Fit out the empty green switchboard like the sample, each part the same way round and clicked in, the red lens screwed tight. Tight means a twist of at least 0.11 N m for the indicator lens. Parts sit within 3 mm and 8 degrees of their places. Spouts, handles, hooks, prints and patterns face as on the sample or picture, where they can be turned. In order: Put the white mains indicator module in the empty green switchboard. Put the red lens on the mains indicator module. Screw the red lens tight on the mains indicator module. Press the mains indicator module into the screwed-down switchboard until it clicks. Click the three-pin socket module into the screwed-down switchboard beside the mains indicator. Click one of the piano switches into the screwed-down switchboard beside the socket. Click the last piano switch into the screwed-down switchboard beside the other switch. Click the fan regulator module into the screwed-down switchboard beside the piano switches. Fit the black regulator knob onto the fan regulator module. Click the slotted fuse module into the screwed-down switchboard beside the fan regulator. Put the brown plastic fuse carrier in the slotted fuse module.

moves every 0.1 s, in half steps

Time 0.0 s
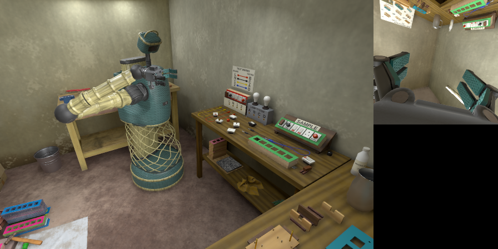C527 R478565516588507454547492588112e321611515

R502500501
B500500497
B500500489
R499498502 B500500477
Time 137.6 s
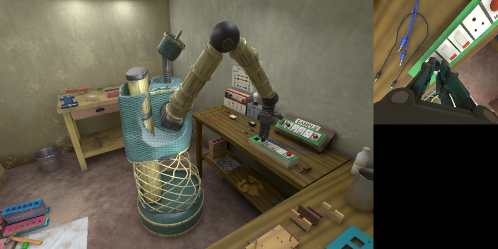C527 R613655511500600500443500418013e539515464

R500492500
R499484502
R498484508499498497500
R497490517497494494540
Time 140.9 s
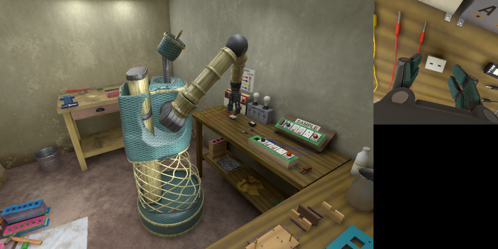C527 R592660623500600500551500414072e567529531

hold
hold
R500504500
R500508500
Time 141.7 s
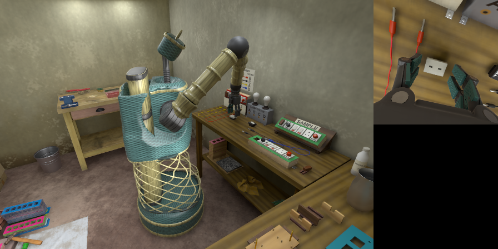C527 R592667623500600500551500414072e569532533

R500522500
R500512500
hold
hold
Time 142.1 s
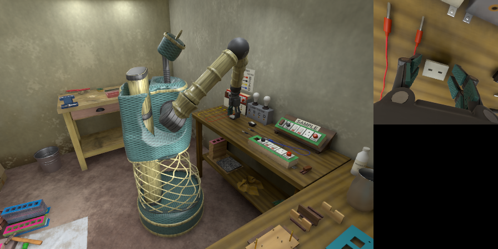C527 R592670623500600500552500415072e569534534

R500500500500500500466
hold
hold
hold
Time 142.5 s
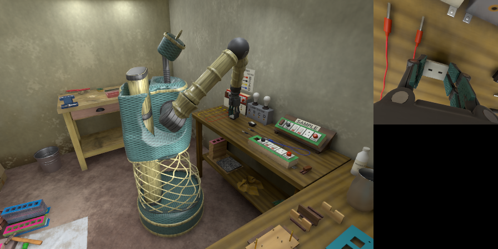C527 R592670623500600500552500415051e569534534

hold
hold
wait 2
R500490500
R501478498
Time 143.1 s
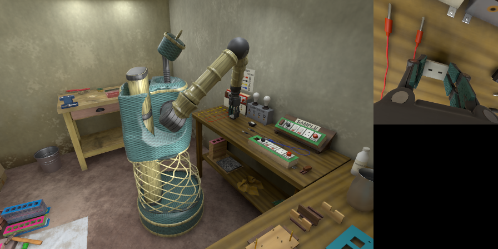C527 R592668623500600500552500415051e569533534

R500452491505496498500e493482459
R503430479512488495500e490472423
R508426454524476490500
R511440431534464485500e479466353
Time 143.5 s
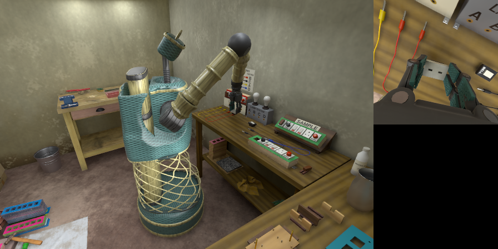C527 R593655616505599514563507423051e567527518

R516464410536458477500e472474345
R517484395530456471500e472488345
R516494390518456471500e472500358
R517498388504458472500e472506374
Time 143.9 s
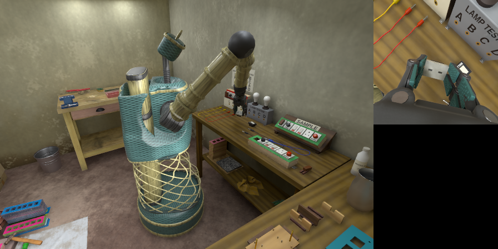C527 R597651593516592536586504450051e561524485

R518500386493460476500
R518500386486460476500
R518500386483460477500e470524389
R518500386480460478500e468532388
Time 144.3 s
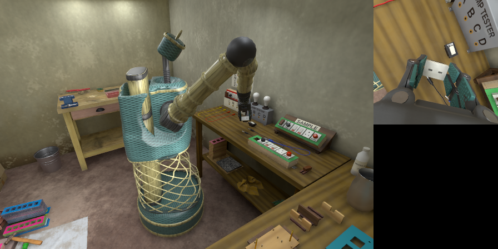C527 R601651568522591534596484479051e555529459

R519500384478460481500
R519500384475458484500
R519500384467458493500e469538416
R518500386460458505500e483538436
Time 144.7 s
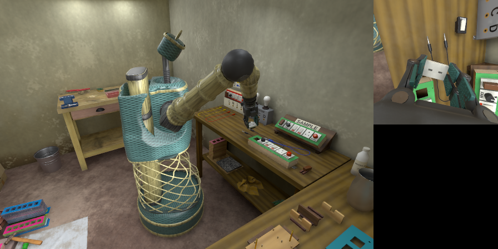C527 R604651542521595523596475515051e547537436

R517500392458458518500e496532459
R513500404461458524500e507522483
R509502431471466523500e513512498
R507502456480478519500e515506506
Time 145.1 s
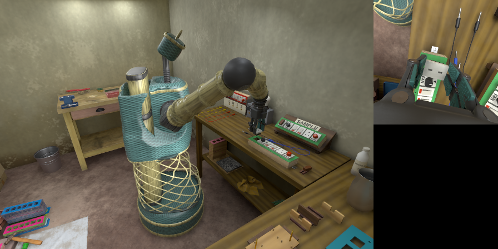C527 R607652524503600504589495545051e547544429

R503504479487488511500e513504510
R501506494e509500508
R500506500
hold
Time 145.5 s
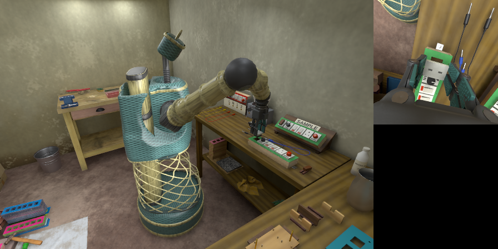C527 R607653522500600500588500548051e549544430

R502502501
hold
hold
hold
R499506502
